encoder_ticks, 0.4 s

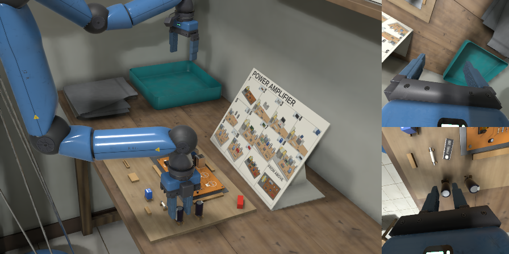R joints 23 2 93 0 -95 66, 419 -362 53, 0 0 -100, 100 1 0, 34. L joints -3 47 63 0 -110 20, 680 187 276, 0 0 -100, -29 96 0, 94. Torso joints 784. Base. Camera -13 -1243 870, 40 77 -49, 90 -44 4
2315,2072,3103,2049,968,2798,34,2018,2579,2768,2049,797,2273,94,784,0,0,2048

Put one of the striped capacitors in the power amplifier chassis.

2313,2072,3103,2048,969,2799,0,2018,2579,2769,2049,797,2273,94,784,0,0,2048
